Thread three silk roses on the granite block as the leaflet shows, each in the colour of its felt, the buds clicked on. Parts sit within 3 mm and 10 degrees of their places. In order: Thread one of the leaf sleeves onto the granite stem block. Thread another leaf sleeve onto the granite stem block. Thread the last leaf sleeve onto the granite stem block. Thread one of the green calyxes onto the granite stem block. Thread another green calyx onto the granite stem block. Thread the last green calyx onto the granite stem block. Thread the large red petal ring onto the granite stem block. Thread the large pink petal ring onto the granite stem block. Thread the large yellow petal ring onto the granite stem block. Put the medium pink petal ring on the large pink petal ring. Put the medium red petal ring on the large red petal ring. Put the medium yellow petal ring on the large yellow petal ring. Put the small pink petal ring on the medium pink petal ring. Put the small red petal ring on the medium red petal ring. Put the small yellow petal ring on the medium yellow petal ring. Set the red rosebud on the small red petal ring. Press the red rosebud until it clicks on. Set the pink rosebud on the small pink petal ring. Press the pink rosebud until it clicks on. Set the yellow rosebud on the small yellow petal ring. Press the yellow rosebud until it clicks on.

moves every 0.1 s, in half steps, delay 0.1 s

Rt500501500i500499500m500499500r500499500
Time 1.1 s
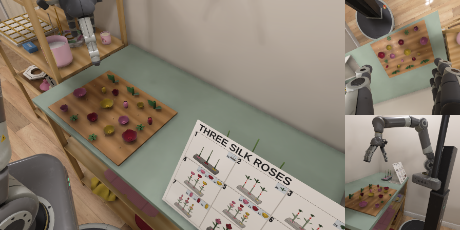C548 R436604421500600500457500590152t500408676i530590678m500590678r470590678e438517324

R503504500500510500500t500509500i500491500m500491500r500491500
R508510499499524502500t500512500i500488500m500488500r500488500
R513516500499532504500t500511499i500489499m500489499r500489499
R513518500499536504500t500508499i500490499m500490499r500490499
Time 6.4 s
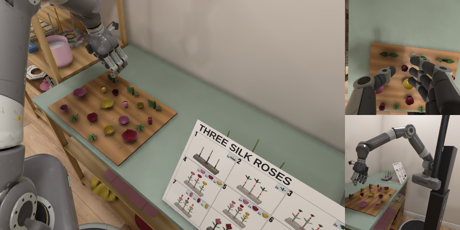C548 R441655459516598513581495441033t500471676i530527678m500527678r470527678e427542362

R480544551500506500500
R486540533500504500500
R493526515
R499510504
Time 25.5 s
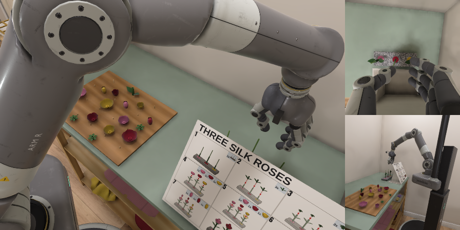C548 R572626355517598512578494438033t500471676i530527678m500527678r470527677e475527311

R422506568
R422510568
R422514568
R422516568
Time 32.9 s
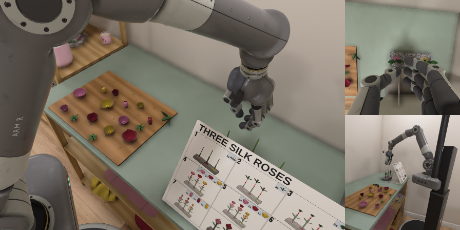C548 R558626366516598512578495438004t500485675i530512678m500513678r470513678e465522315

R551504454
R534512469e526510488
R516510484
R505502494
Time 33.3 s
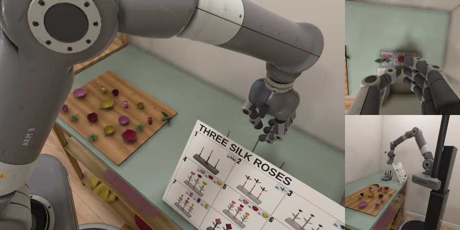C548 R568627357516598512578495437004t500485675i530512678m500513678r470513678e472525312

R500500500
hold
Rt500499501i500501501m500501500r500500501
Rt500490504i500516505m500511503r500516506
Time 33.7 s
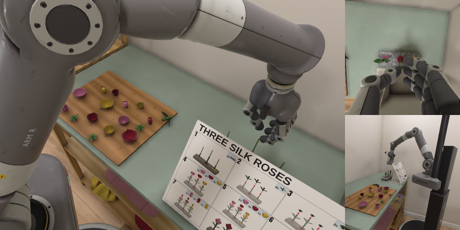C548 R568628357516598512578495438004t500485675i530512678m500513678r470513678e472526312

Rt500467509i500550507m500524506r500553507
Rt500441505i500579497m500556504r500583495
Rt500440500i500586480m500554501r500583482
Rt500454495i500559478m500550495r500562473
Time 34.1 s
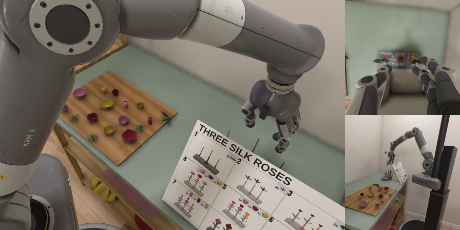C548 R568628357516598512578495437078t500448684i530572684m500549685r470576683e472525312

Rt500473493m500529493
Rt500484495i500515490m500517495r500516488
Rt500489496i500510493r500508493
R499500502500498500500t500498497i500509493m500499499r500504497
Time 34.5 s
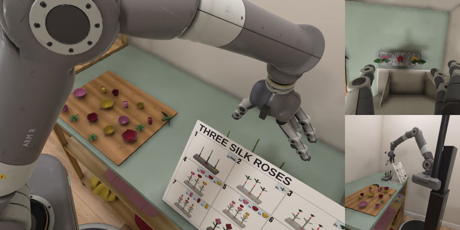C548 R568628357516598511578494437152t500412678i530618663m500588679r470623659e472525312

R494506516499488502500t500509498m500489499
R490512528496478502500t500510499
R486514535493472502500t500510499m500490499
R484514538495470503500t500508500m500489500
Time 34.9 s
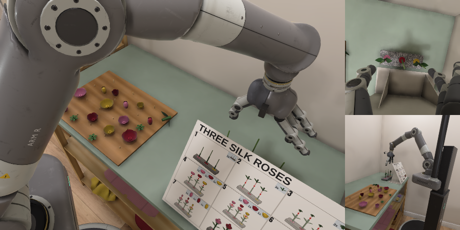C548 R566629361514598511585494447137t500418676i530624657m500579678r470624658e473526313

R483514536496470502500t500508499m500488500
R483516533494470501500t500506499m500488500
R482514534494472501500t500506499m500488500
R480514533494472501500t500507500m500488500
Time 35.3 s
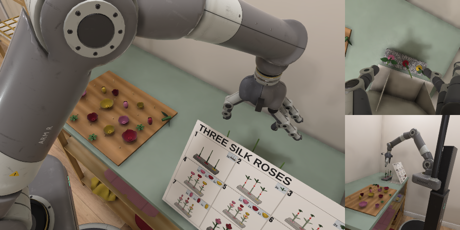C548 R562633369510599509595493469115t500427676i530625657m500565678r470624658e475529316

R479516532494470501500t500508500m500488500
R479516532494470501500t500509500m500488500
R477516533494472501500t500509500m500488496
R476516532494472501500t500509500m500488491
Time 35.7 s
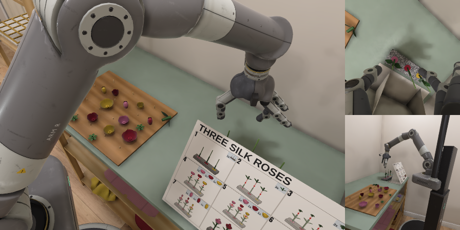C548 R558636377508599507599493491092t500435676i530625657m500551678r470624658e477531319

R476516529494470501500t500510500m500487484
R476516529494470498500t500510500m500488486
R476516529494472498500t500510500m500489491
R474516528494472498500t500511494m500490497
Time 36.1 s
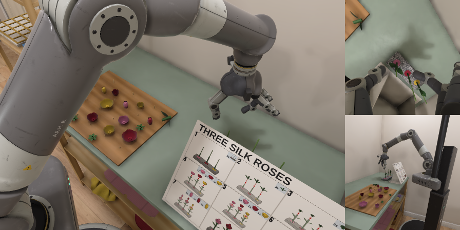C548 R552640383508600504599492515065t500445676i530625657m500534662r470624658e477532322

R474518528494470498500t500512489m500494499
R473518527494470498500t500512485m500495500
R473516527496472499500t500513487m500495500
R473516527496472499500t500510491
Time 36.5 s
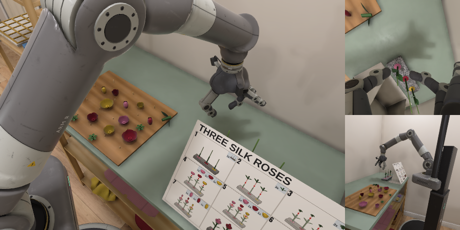C548 R546644389508600501593492537041t500461664i530625657m500526660r470624658e476533326

R472518524495470496500t500508496
R471518525495470496500t500505499
R469516524495470496500t500505501m500499500
R471516522495472496500t500502501
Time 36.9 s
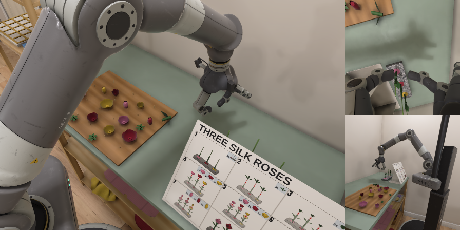C548 R540648395511599500581491558029t500470657i530625657m500522660r470624658e475534328

R469516521497472495500t500503499i500497503m500497498r500499501
R468518523497470495500t500503500i500500499m500499500r500501499
R468518520497470495500t500501499i500499500m500498499r500500499
R469518518497472495500t500502499i500497502m500497499r500497502
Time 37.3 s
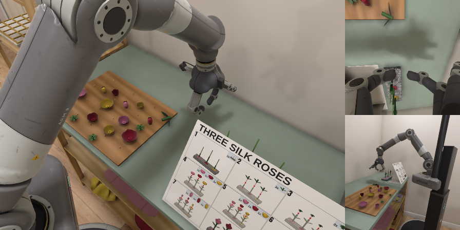C548 R533652400515599500565491575024t500473658i530623659m500520659r470624658e473534331

R469516518497472495500t500501500i500503497m500500501r500501498
R466518519498470496500t500502499i500503497m500498499r500502498
R466518519498470496500t500502501i500509492m500503501r500505496
R467518517498470493500
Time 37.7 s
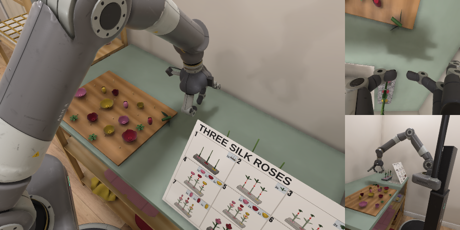C548 R526656404518598502546490588021t500475657i530618663m500519659r470618663e471533332

R466518516498470493500r500505496
R464518515499472494500i500504496r500504496
R466518513499472494500
R466518513499470494500r500503497
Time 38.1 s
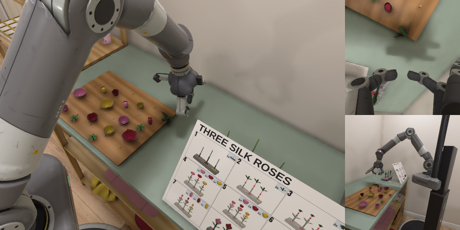C548 R518660408522597505525489596022t500476658i530623658m500521660r470622660e468532334

R466518513499470494500r500503497
R465520510499470494500i500503497
R465520510501472496500i500503497
R465520510502472494500r500503497
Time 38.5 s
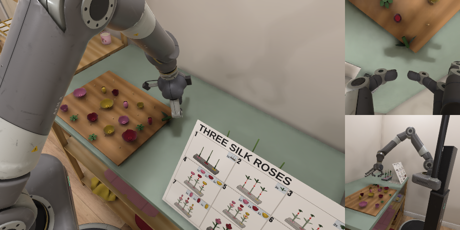C548 R510664410525596510501489599022t500476658i530621660m500522660r470620661e466532335

R465520507501470493500
R465522507501470493500
R466524506502470494500i500503497r500503497
R468526504503470497500
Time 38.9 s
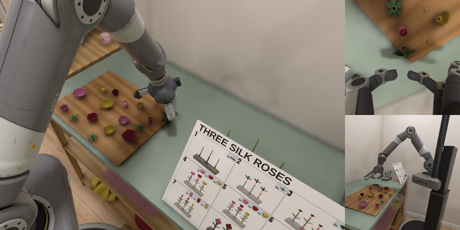C548 R503669413526595517478489597022t500476658i530621660m500522660r470619662e463531336

R475526502501472496500r500503497
R480526502502476494500i500503497r500503497
R489518501503486497500r500503497
Ri500503497
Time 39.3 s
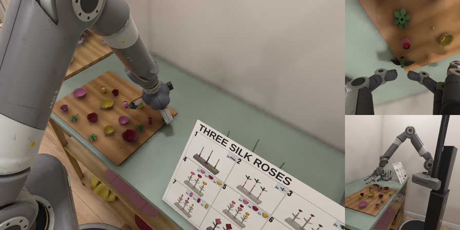C548 R497675413526594524459489590022t500476658i530619662m500522660r470617664e461532339

Ri500503497r500505496
Ri500503497
R499502502i500503497
R494518501501498506500r500505496
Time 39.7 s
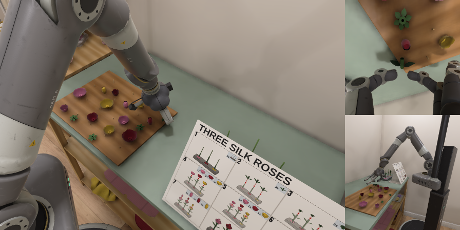C548 R497675413526594524458488590022t500476658i530617664m500522660r470619662e461532339

R492536501500498513500r500505496
R494542501500500516500
R497538500501498514500
R497530500
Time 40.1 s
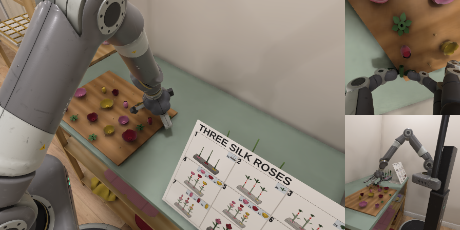C548 R496682414517596524459485590022t500476658i530616665m500522660r470623658e468536340

R498522499500500503500r500502498
R497512500
hold
Rr500503497
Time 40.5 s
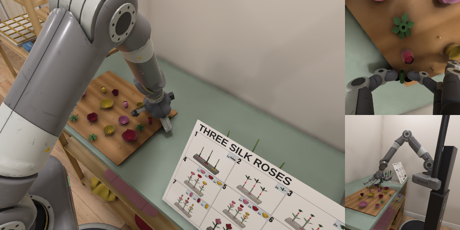C548 R495686413515596524458484589021t500477657i530616665m500522660r470623659e472539341

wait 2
R500502500t500503501i500509492m500495500r500502498
R500500500
Rt500503501m500495500
Rt500503501m500495500
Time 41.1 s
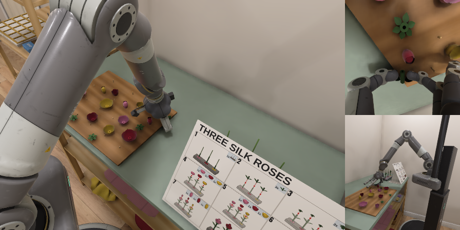C548 R495686413515596524458484589016t500479657i530619662m500519660r470622660e472539340

Rt500503501m500495500
Rt500503500m500495500
Rt500504500m500495500
Rt500504500m500495500
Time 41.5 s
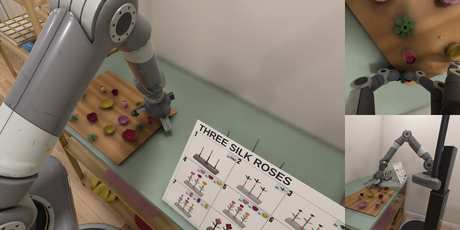C548 R495686413515596524458484589008t500482658i530620661m500513660r470622660e472539340

Rt500501500m500499500
Ri500504497m500497498r500502498
Rt500501498i500499500m500495496r500498501
Ri500496503r500495504
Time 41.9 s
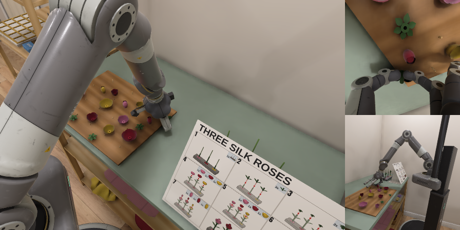C548 R495686414515596524458484589004t500484658i530620661m500512661r470621660e472539340

Rt500503499i500492506m500494497r500494505
Rt500502500i500492506m500496499
Ri500492506m500497499r500501499
Rr500502498
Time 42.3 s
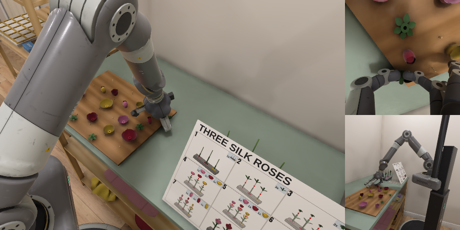C548 R495686414515596524458484589004t500483657i530615665m500511660r470613667e472539340

R501498498i500497502
R501492498i500500499r500504497
R500484500
R499476502
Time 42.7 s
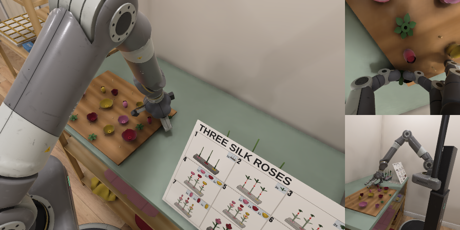C548 R495685413515596524458484589004t500484658i530609669m500511660r470611668e472539340

R500464500
R501454498e503480466
R492446509496506505500
R484440526491518514500
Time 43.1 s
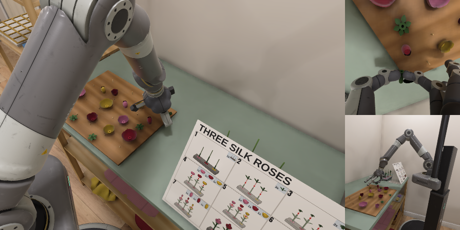C548 R495678413515596524458484589004t500484658i530610667m500511660r470615666e472535335

R471446544489524522500
R459458555489526525500
R454468561489526525500t500502499i500499502m500496498r500501499
R452474564492524525500t500503499i500497503m500495498r500500499
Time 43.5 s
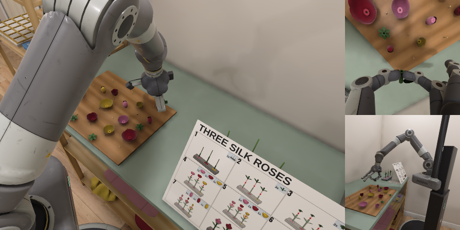C548 R489666421505599516476486596004t500484658i530610667m500511660r470615666e474536334

R455480564495524525500t500503498i500494504r500499501
R455482564495526525500i500497502r500499500
R452484564497526526500t500504498i500497502m500495497
R452488564497524526500i500497502r500501499
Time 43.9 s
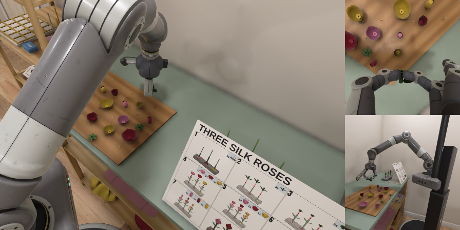C548 R478661435489599511497489599004t500484658i530606671m500510660r470611668e475544343

R455490564499524526500i500497501
R453492565502524525500
R455498564502524525500i500499500r500504497
R455504564502524525500i500497502
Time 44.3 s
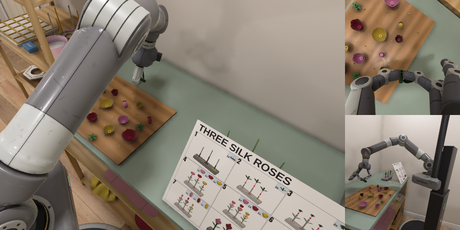C548 R467659450472595513518492598004t500484658i530603672m500511660r470607671e476553351

R462514554503522521500
R472524537504518517500
R486520520505512512500
R498510506
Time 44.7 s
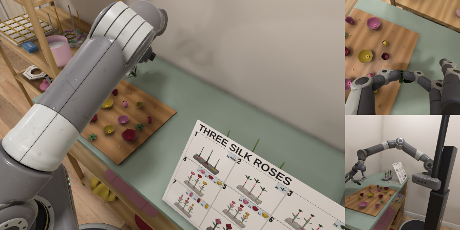C548 R458661462460589519535496594004t500484658i530601674m500511660r470606671e477562357

Rt500503498i500500499m500495498
Ri500504497m500496498r500507495
Ri500507496r500508494
Ri500508496r500509494
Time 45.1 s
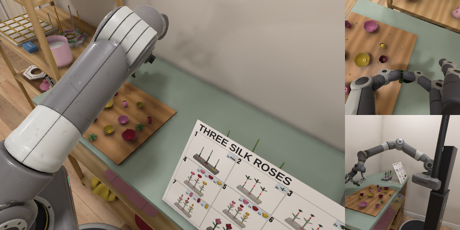C548 R457663463458588521537495593004t500484658i530601673m500511661r470607671e479563357

R498502496502500501500t500502499i500506497
R496506492502498504500
R497512487502498507500
R494516485502498510500e507502495
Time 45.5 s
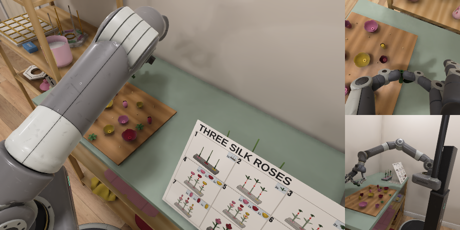C548 R457663462457587522536495593004t500484658i530609669m500511661r470613667e480563356

R491518482504498511500i500501499r500503498e503498497
R490518481505496512500e507500495
R491520477506496515500e509504495
R490518478506496518500e507506498
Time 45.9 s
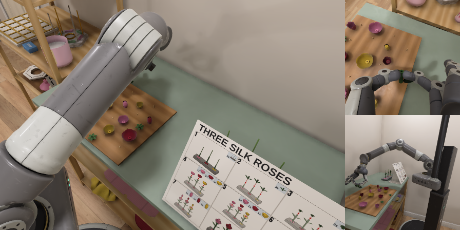C548 R455667458449583523535495594004t500484658i530610668m500510661r470615665e481564355

R487516481506494521500e504510501
R487512484506494524500e502514507
R489510488507496526500e497518513
R491504495508496528500e493524520
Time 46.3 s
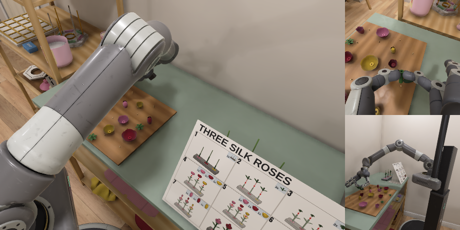C548 R452671454436573524532496595004t500484658i530610668m500510661r470616664e482566356

R495500503510496529500t500503498e489532525
R499494510508498530500i500498501r500499501e486536530
R505488512507500529500t500504498i500496502m500495497r500498501e486538530
R509484518507502526500i500494503m500494497r500497502e485536527
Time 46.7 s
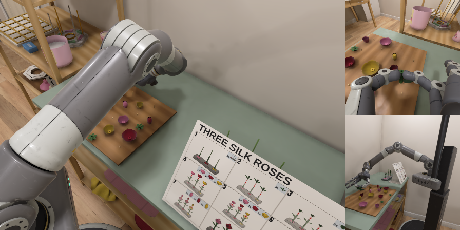C548 R451670454421556527530497595004t500484658i530610668m500511661r470616664e480572361

R510484519506504524500i500494503r500496502e487536525
R512484520508506522500i500495503e486534523
R516484518507506519500r500502499e489530517
R516482518506506518500e491528514
